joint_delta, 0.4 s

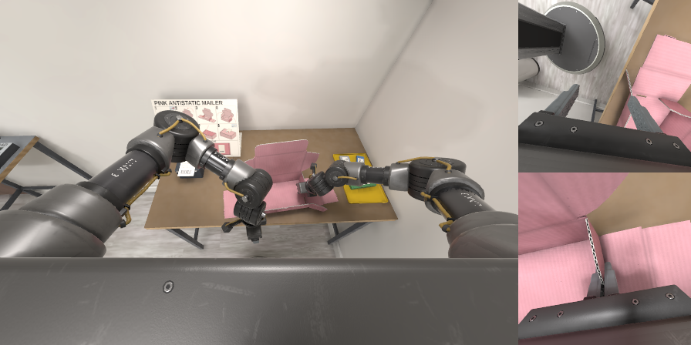R joints 57 34 -103 91 -35 -40 -61, 513 -218 18, 38 7 -92, 17 -98 0, 2. L joints 74 -4 -117 113 -70 -26 125, 295 19 108, 1 -3 -100, 99 16 1, 88. Torso joints 897. Base. Head 0 57. Camera 115 0 780, 54 0 -84, 0 -100 0

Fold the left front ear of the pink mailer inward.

R496491498477498515496498 L484495475522493483533500 T499 B500500500
